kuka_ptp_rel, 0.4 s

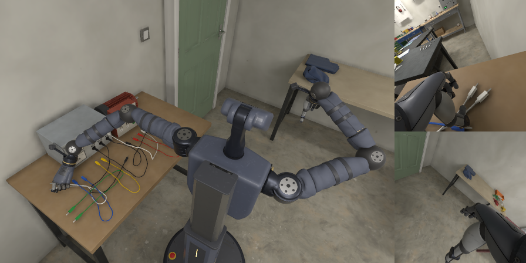R joints 118 47 -78 107 -94 96 -121, 506 -186 397, 0 0 -100, 100 0 0, 96, tips 15 -12 123, 21 106 124, 4 106 125, -13 107 122, -28 104 102. L joints 98 83 108 69 -134 -36 73, -263 734 28, -6 19 -98, 96 29 0, 28, tips 16 -17 107, 16 -77 108, 6 -44 74, -10 -40 66, -21 -39 60. Torso joints 663. Base. Camera -583 -149 1107, 66 32 -68, 49 -87 7

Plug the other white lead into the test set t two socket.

L: PTP_REL {A1 0.04, A2 0.43, A3 0.46, A4 -0.64, A5 -0.80, A6 0.42, A7 0.24}
L: GRIP(25.0)
L: SET_thumb({thumb_x 1.1, thumb_y -4.6, thumb_z -0.4})
L: SET_index({index_x 0.6, index_y 4.0, index_z 0.0})
